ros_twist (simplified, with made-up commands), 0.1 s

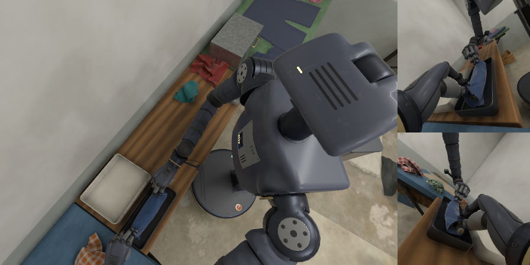R 423 107 60, 40 52 -75, 46 60 66, 0, tips 14 40 125, 22 50 125, 4 50 126, -10 43 56, -22 42 51. L 518 249 62, -17 -58 -80, 22 76 -60, 0, tips 16 -39 126, 23 -50 125, 8 -50 127, -10 -43 56, -22 -42 51. Base. Camera 308 159 876, -8 -37 -92, -100 5 7

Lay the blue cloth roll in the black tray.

right_twist: {linear: {x: 0.025, y: -0.015, z: -0.041}, angular: {x: 0.00, y: 0.00, z: 0.00}}
right_gripper: {position: 0.000}
right_thumb: {thumb_x: 0.000, thumb_y: 0.000, thumb_z: 0.000}
right_index: {index_x: 0.000, index_y: 0.000, index_z: 0.000}
right_middle: {middle_x: 0.000, middle_y: 0.000, middle_z: 0.000}
right_ring: {ring_x: 0.000, ring_y: 0.000, ring_z: 0.000}
right_little: {little_x: 0.000, little_y: 0.000, little_z: 0.000}
left_twist: {linear: {x: 0.023, y: -0.014, z: -0.040}, angular: {x: 0.00, y: 0.00, z: 0.00}}
left_gripper: {position: 0.000}
left_thumb: {thumb_x: 0.000, thumb_y: 0.000, thumb_z: 0.000}
left_index: {index_x: 0.000, index_y: 0.000, index_z: 0.000}
left_middle: {middle_x: 0.000, middle_y: 0.000, middle_z: 0.000}
left_ring: {ring_x: 0.000, ring_y: 0.000, ring_z: 0.000}
left_little: {little_x: 0.000, little_y: 0.000, little_z: 0.000}
cmd_vel: {linear: {x: 0.000, y: 0.000}, angular: {z: 0.00}}
